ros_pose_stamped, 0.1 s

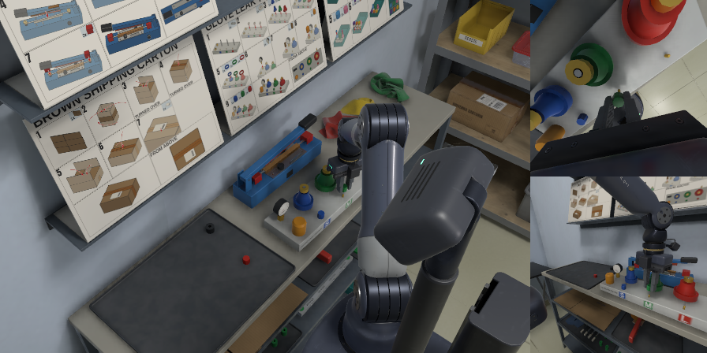R 386 -362 928, 0 0 -100, -42 -91 0, 20. Base. Camera -157 665 2114, 45 -54 -71, -77 -64 0
pose: {position: {x: 0.3865, y: -0.3623, z: 0.9277}, orientation: {x: -0.977, y: 0.215, z: 0.003, w: 0.000}}
gripper: {position: 0.0202}
base: {forward: 0.0000, left: 0.0000, turn_left: 0.000}

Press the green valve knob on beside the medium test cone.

pose: {position: {x: 0.3863, y: -0.3627, z: 0.9284}, orientation: {x: -0.977, y: 0.215, z: 0.003, w: 0.001}}
gripper: {position: 0.0102}
